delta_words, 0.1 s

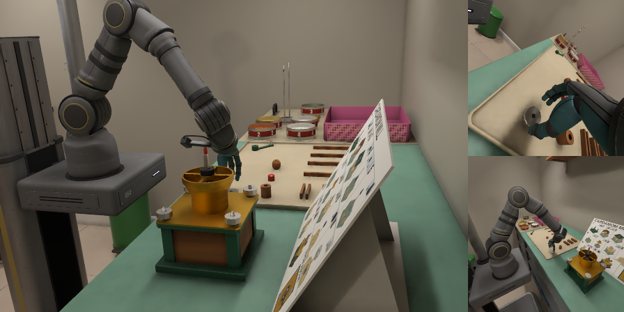R -30 357 973, 0 100 0, 36 0 93, 50, tips 12 8 105, 20 71 105, 6 70 105. Base. Camera 1203, -2 29 96, 100 6 0

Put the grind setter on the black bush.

R left 1 down 19 near 2 ccw 3 open 1t500500500i500500500m500500500 B500500500
